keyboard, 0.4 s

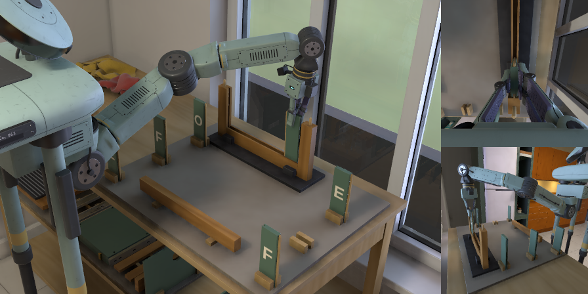R 222 836 1532, -10 99 9, 72 1 70, 11. Base. Camera 1036, 1 52 85, 100 -1 0

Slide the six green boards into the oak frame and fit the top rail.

> d5 f2 s7 i1 j2 x11
